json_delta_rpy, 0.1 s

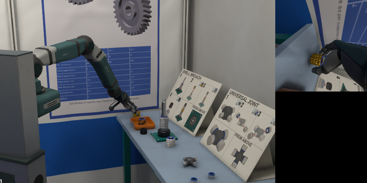R 770 -175 31, 34 -59 -73, 87 50 0, 59, tips 15 10 125, 21 83 126, 4 83 125. Camera -1213 -1043 746, 89 38 -26, 39 -92 -1

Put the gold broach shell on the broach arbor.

{"arm": {"grip": 0.54, "thumb": {"thumb_x": -0.1, "thumb_y": 4.9, "thumb_z": 0.0}, "index": {"index_x": 0.0, "index_y": -5.1, "index_z": 0.0}, "middle": {"middle_x": 1.0, "middle_y": -5.2, "middle_z": 0.0}}}
